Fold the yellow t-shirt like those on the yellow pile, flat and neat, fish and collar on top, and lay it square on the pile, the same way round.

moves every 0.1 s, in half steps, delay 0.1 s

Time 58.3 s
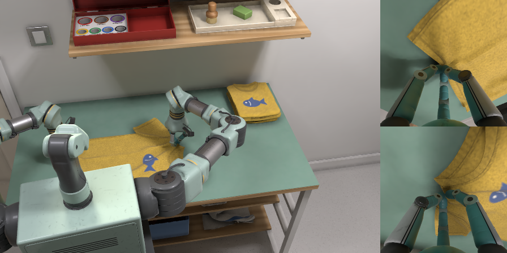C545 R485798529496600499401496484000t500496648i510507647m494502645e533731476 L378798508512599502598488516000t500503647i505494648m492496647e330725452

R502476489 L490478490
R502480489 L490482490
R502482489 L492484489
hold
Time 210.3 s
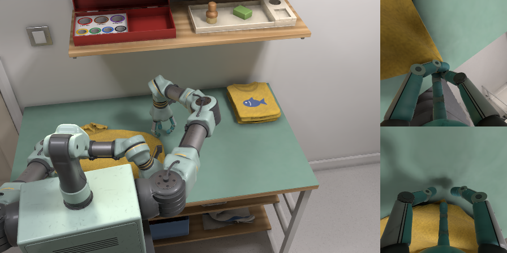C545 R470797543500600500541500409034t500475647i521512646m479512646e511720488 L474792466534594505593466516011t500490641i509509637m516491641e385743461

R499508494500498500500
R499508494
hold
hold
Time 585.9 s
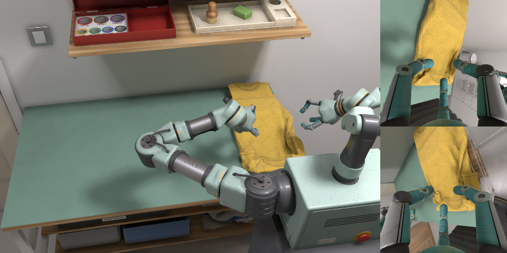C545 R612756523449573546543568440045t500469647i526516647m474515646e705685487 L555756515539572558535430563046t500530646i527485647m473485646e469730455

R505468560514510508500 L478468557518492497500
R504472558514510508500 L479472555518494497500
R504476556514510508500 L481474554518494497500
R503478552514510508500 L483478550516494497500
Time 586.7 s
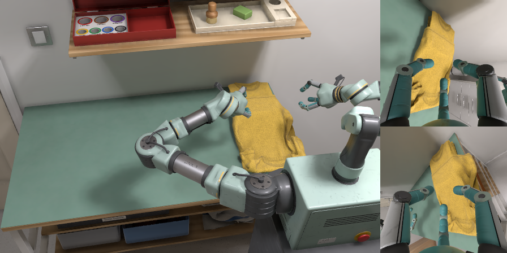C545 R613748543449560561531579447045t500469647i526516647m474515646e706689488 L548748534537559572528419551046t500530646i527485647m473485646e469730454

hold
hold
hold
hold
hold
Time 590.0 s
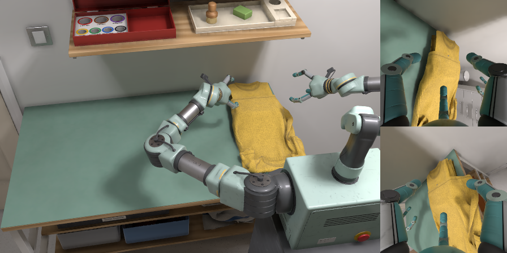C545 R614760572449558564530581450100t500443647i551529647m450529647e699698497 L537760563539556573529417548100t500558646i550471647m450471647e475738461

R501514530502500498500 L488514533
R501512528 L487512529
R502512524 L488512526
R504510524 L490510522
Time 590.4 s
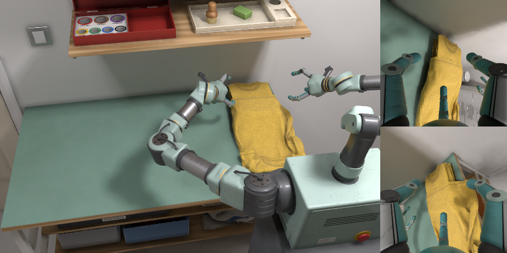C545 R615763578450558564531581451100t500443647i551529647m450529647e695699500 L534763569540556573529417548100t500558646i550471647m450471647e477739464

R504508520 L493508519
R501504514500498500500 L495504515502500500500
R499502508 L497502509
hold
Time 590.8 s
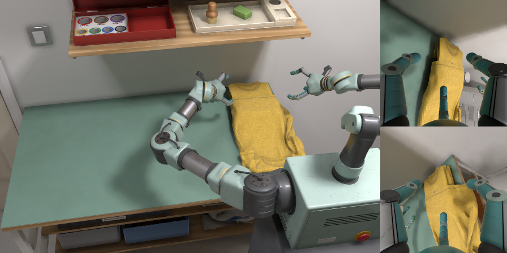C545 R615765581449558563531581450100t500443647i551529647m450529647e693700501 L533765573540556573529417548100t500558646i550471647m450471647e479740466

hold
hold
R506502497502498500500t500505500i496498500m504498500
R510506498504496499500t500513500i489494500m510494500
R516514499506494497500m510494500
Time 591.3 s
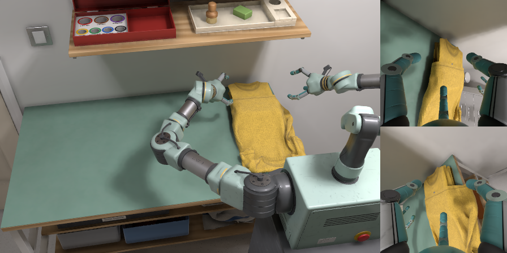C545 R615765582449558563532581451095t500445647i549528646m451528647e692699501 L533765573540555573529417547100t500558646i550471647m450471647e480740466

R518516501506492497500i491495500m509495500
R521520502508490497500t500504500m504498500
R523522504508490497500i497498500m503498500
R525526506509490494500t500510498i488493498m512493498 L500496498
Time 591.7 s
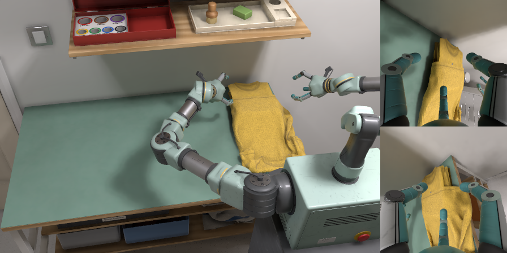C545 R618768582447557563536582456073t500456647i538522647m461523647e694702501 L533765573540555573529417547100t500558646i550471647m450471647e480740466

R525528506509488494500t500501500i499499500m502499500
R523532506509486494500t500498500
R521532506509486496500i505503501
R519536507511486496500
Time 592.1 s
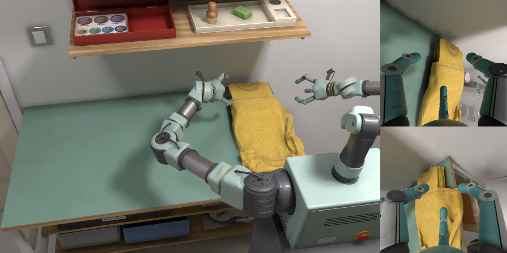C545 R622773584445556562541583462065t500459647i535520646m465520646e697706501 L533765573540555573529417547100t500558646i550471647m450471647e480740466

R515538505511486496500m499501500
R511540506513486494500
R507540507513486494500
R505544507513486494500
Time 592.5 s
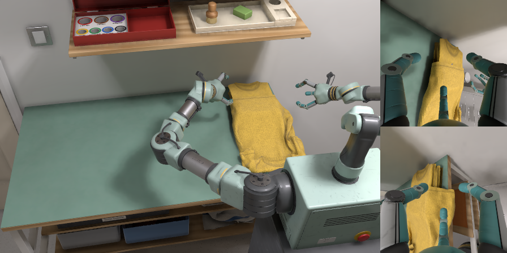C545 R625781585441553561547584473070t500457647i537521647m463521647e698713501 L533765573540555573529417547100t500558646i550471647m450471647e480740466

R503544508513484496500
R503546508513484496500
R502544510513486496500
R502544510511486496500
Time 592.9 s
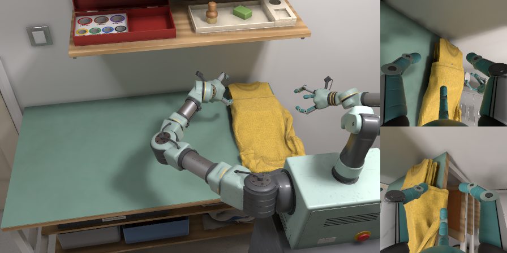C545 R625789587437550559552584484070t500457647i537521647m463522647e698722502 L533765573540555573529417547100t500558646i550471647m450471647e480740466

R502544510511488496500
R502542510511488496500
R500542510511488496500
R500538510511490496500e469542510
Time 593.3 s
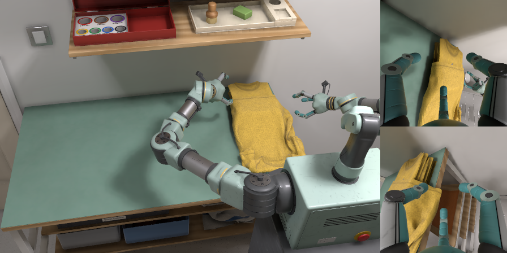C545 R625797589434548557555583493070t500457647i537521647m463522647e695730503 L533765573540555573529417547100t500558646i550471647m450471647e480740466

R499536508511490496500
R499532508510492498500
R499530506510492498500
R501526506508494499500
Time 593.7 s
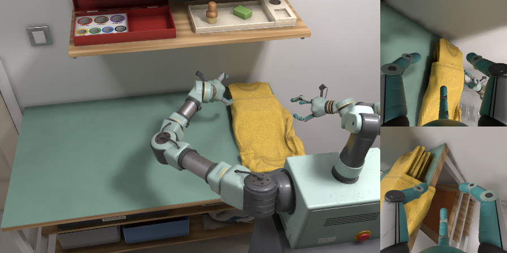C545 R625803591431546556557582502070t500457647i537521647m463522647e691737504 L533765573540555573529417547100t500558646i550471647m450471647e480740466

R500522502506494497500
hold
hold
hold
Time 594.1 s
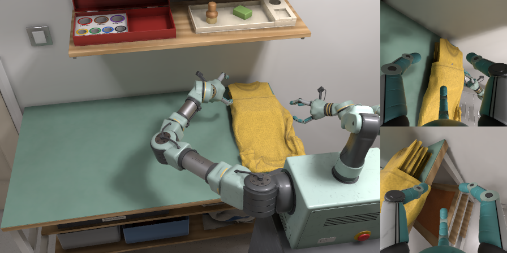C545 R625807592430545555558581506070t500457647i537521647m463522647e688742504 L533765573540555573529417547100t500558646i550471647m450471647e480740466

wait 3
R500496500
hold
hold
R499496496
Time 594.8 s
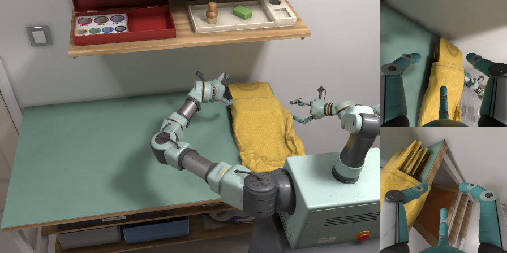C545 R625807593430545555558581506070t500457647i537521647m463522647e688742504 L533765573540555573529417547100t500558646i550471647m450471647e480740466

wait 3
R497496496
R493496495
R489496496
R487496494
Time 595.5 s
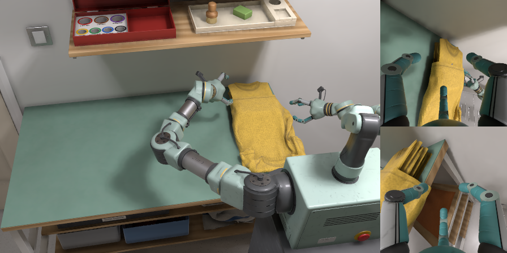C545 R625807592430545555558581506070t500457647i537521647m463522647e688742504 L533765573540555573529417547100t500558646i550471647m450471647e480740466

R487496494
R485494495500500502500
R485494495
R485496495
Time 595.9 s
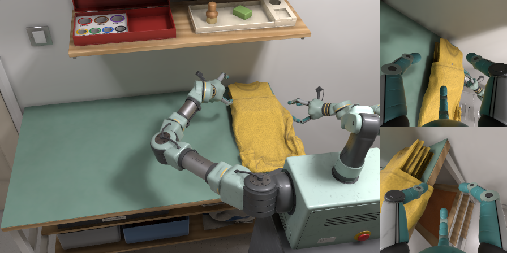C545 R622807592430545555558582506070t500457647i537521647m463522647e688742504 L533765573540555573529417547100t500558646i550471647m450471647e480740466

R487496494
R487496494
R487494494
R487494496
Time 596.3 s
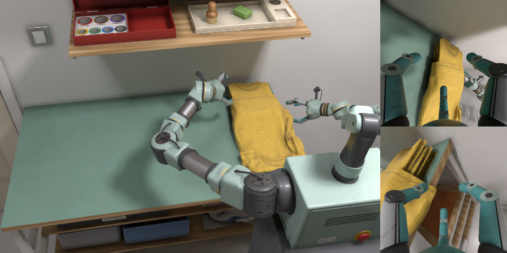C545 R620806592430545555557582506070t500457647i537521647m463522647e687742505 L533765573540555573529417547100t500558646i550471647m450471647e480740466

R487494496
R487494496
R487494494
R487492494
